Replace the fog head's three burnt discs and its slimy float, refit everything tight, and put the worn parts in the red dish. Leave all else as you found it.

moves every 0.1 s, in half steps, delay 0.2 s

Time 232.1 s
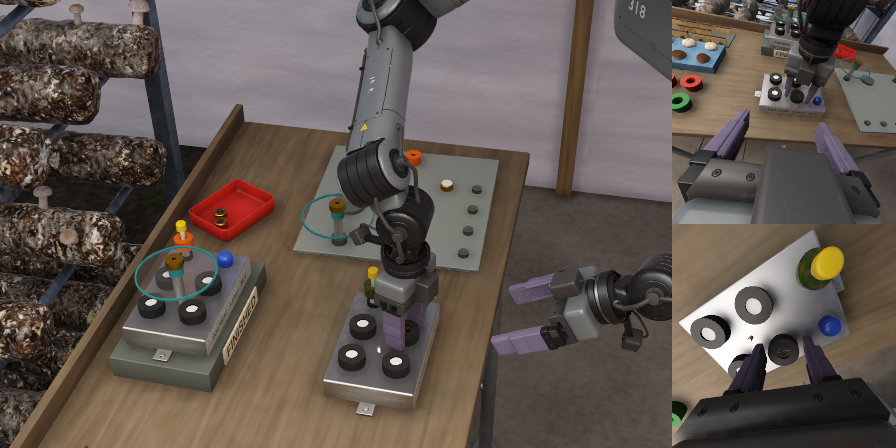C538 R515764531500600500571500570051e516669600 L547737508419550530534500594094e620683416

R500500500500600500500
R500500500500564500500
hold
hold
R500500500500500500460
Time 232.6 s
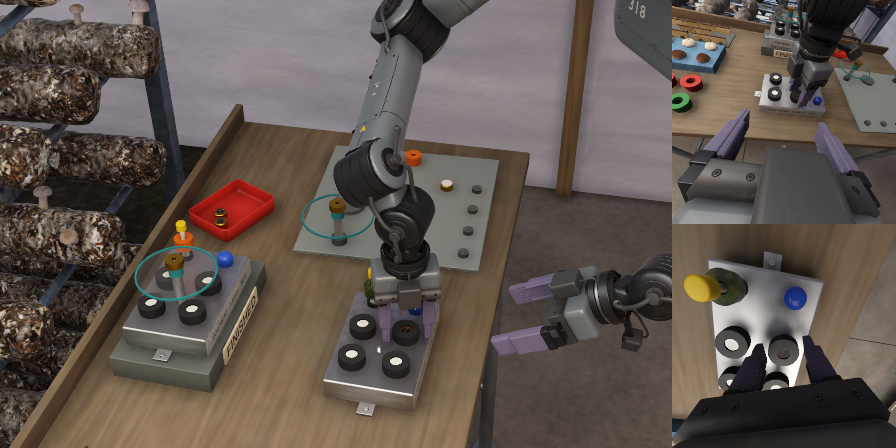C538 R515764531500600500600500508051e520674601 L547737508419550530534500594094e620683416

R500500500500500500460
R500500500500500500460
hold
R500500500500500500460
hold
hold
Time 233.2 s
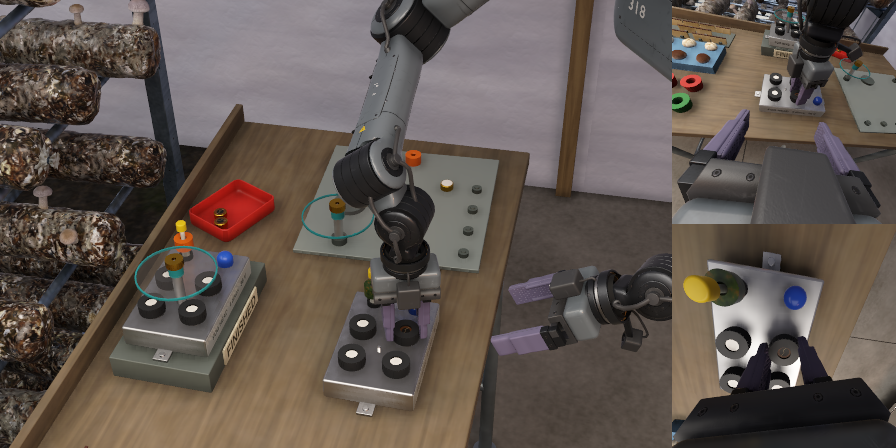C538 R515764531500600500600500508038e520674601 L547737508419550530534500594094e620683416

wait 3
R502500500500454500500e486484495
R502500500500408500500
R502500500500394500500
R502500500500394500500
R502500500500392500500
R502500500500392500500
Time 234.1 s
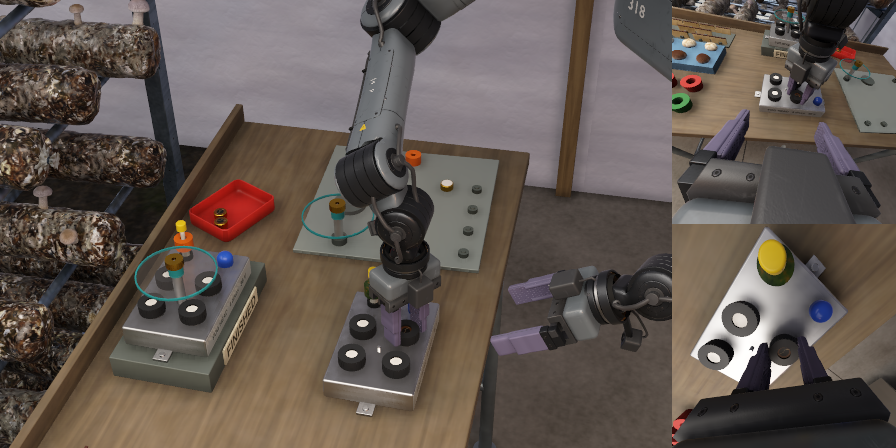C538 R515764531500600500568500573038e516669600 L547737508419550530534500594094e620683416

R502500500500392500500
R502500500500392500500
R502500500500392500500e479470489
R502500500500392500500
R502500500500394500500
